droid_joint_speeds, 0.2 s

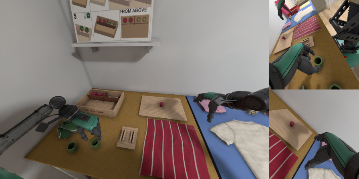R joints 35 45 -16 116 45 -78 18, 548 -224 129, 10 5 -99, 96 25 11, 96, tips 15 -12 123, 21 106 124, 4 106 125, -13 107 122, -28 104 102. L joints -13 58 20 123 99 -89 -52, 318 286 59, -19 -3 -98, -22 98 1, 29, tips 16 -16 124, 15 -77 125, 7 -44 75, -10 -40 66, -21 -39 60. Torso joints 208. Base. Head 14 26. Camera 164 22 493, 78 22 -58, 24 -97 -4

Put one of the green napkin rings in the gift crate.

[0.00, 0.00, 0.00, 0.00, 0.00, 0.00, 0.00, 0.00, 0.000, 0.000, 0.000, 0.000, 0.000, 0.000, 0.000, 0.000, 0.000, 0.000, 0.000, 0.000, 0.000, 0.000, 0.000, -0.01, -0.05, -0.21, -0.07, -0.16, 0.15, -0.11, 0.62, 0.000, 0.025, 0.000, 0.000, -0.029, 0.000, 0.000, 0.000, 0.000, 0.000, 0.000, 0.000, 0.000, 0.000, 0.000, 0.000, 0.000, 0.000, 0.00, 0.00, 0.00]
